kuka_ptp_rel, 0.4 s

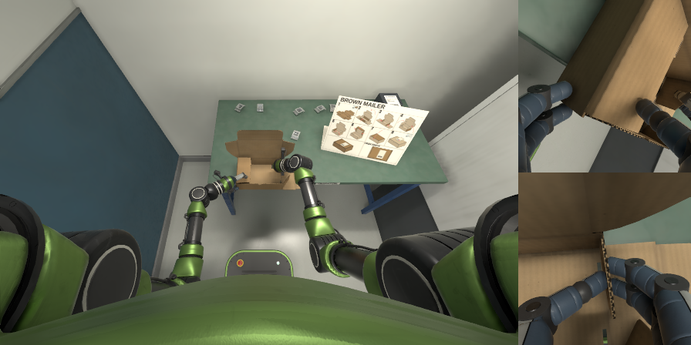R joints -7 4 84 36 -63 77, 590 -118 50, 47 -9 -88, -1 -100 10, 0, tips 0 -4 140, 12 8 146, -12 9 147. L joints 4 -13 93 84 -55 77, 490 95 68, 47 -44 -77, 40 -67 63, 60, tips 0 39 145, 12 -39 147, -12 -38 147. Torso joints 746. Base. Head 0 62. Camera 92 1 913, 47 0 -88, 0 -100 0

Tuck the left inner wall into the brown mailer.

L: PTP_REL {A1 -4.85, A2 4.07, A3 1.89, A4 -21.06, A5 -2.36, A6 19.18}
L: GRIP(50.6)
L: SET_thumb({thumb_x 0.0, thumb_y -1.4, thumb_z 0.0})
L: SET_middle({middle_x 0.0, middle_y 0.9, middle_z 0.0})
